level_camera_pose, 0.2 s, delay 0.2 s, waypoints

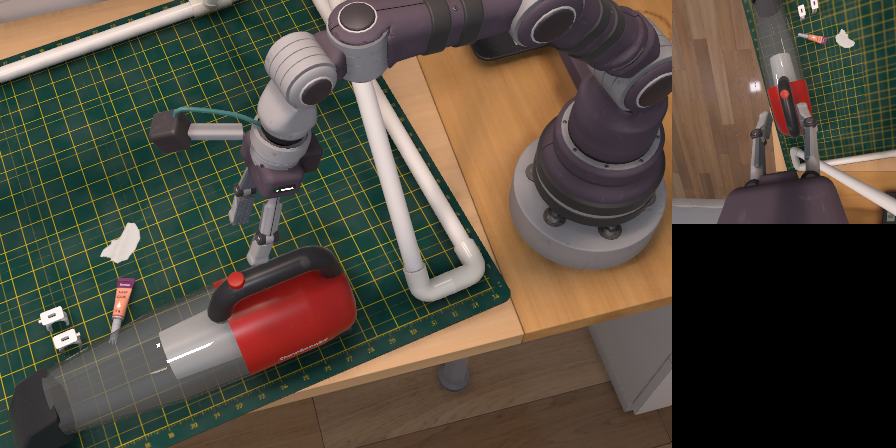R -108 647 371, -31 94 -14, -40 0 91, 33. Camera 880, -4 86 50, 100 5 0
R473662343469594486460500591033

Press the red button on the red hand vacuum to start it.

R481657346469594486460501592091
